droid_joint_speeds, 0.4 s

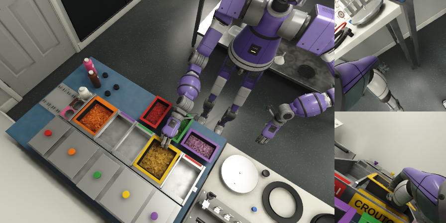R joints 44 12 -20 69 -13 -28 36, 689 -178 947, 57 0 -82, 82 -5 57, 0, tips 16 45 120, 23 56 124, 6 55 124, -10 43 56. L joints 29 66 -73 109 15 -44 72, 273 279 750, -25 0 -97, -97 1 25, 96, tips 15 12 123, 21 -106 124, 4 -106 125, -13 -107 122. Torso joints 519. Base. Camera 955 -60 1894, -41 -19 -89, -48 88 3

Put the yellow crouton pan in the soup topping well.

[0.01, -0.04, -0.01, -0.06, -0.09, 0.00, -0.02, 1.00, -0.013, -0.085, 0.064, 0.011, 0.057, 0.035, 0.005, 0.062, 0.051, 0.000, 0.000, 0.000, 0.00, 0.00, 0.00, 0.00, 0.00, 0.00, 0.00, 0.00, 0.000, 0.000, 0.000, 0.000, 0.000, 0.000, 0.000, 0.000, 0.000, 0.000, 0.000, 0.000, 0.000, 0.000, 0.000, 0.000]
